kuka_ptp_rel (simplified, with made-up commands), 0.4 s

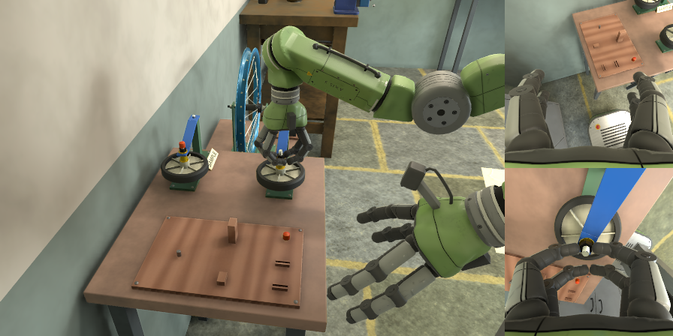R joints 10 -12 57 65 63 -147 -152, 474 -246 851, -3 8 -100, -92 -39 0, 15, tips 18 -19 131, 18 12 131, -18 8 131, -18 -8 131. L joints -14 -68 37 140 21 -76 107, 341 133 957, 69 -17 -70, -28 -96 -5, 126, tips 18 74 147, 18 -74 147, -18 -74 147, -18 74 147. Torso joints 705. Base. Camera 420 490 1333, 14 -82 -56, -99 -17 -1

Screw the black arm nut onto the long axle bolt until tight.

R: PTP_REL {A1 -0.01, A2 -0.47, A3 1.14, A4 -1.16, A5 -1.68, A6 2.55, A7 7.93}
R: GRIP(0.0)
R: SET_thumb({thumb_x 0.0, thumb_y 15.2, thumb_z -7.0})
R: SET_index({index_x 0.0, index_y -21.3, index_z -11.9})
R: SET_middle({middle_x 0.0, middle_y -15.4, middle_z -12.0})
R: SET_ring({ring_x 0.0, ring_y 14.9, ring_z -12.0})
